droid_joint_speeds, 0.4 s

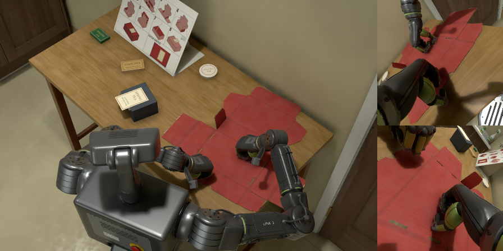R joints 52 47 -51 93 89 -74 -46, 481 -192 -3, 1 -4 -100, 19 98 -4, 4, tips 16 19 106, 19 32 83, 6 43 74, -10 40 66, -22 39 60. L joints 55 12 -77 124 28 -95 59, 328 -83 12, 1 -1 -100, -81 58 -1, 5, tips 16 -17 106, 20 -32 83, 6 -44 74, -10 -40 66, -21 -39 60. Torso joints 324. Base. Camera -481 -414 1497, 54 26 -80, 41 -91 -1

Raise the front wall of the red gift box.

[0.00, 0.00, 0.00, 0.00, 0.00, 0.00, 0.00, 0.94, 0.000, 0.000, 0.000, 0.000, 0.000, 0.000, 0.000, 0.000, 0.000, 0.000, 0.000, 0.000, 0.000, 0.000, 0.000, -0.08, 0.03, -0.07, -0.02, -0.11, 0.07, 0.02, 0.94, 0.000, 0.000, 0.000, 0.000, 0.000, 0.000, 0.000, 0.000, 0.000, 0.000, 0.000, 0.000, 0.000, 0.000, 0.000, 0.000, 0.000, 0.000, 0.000]
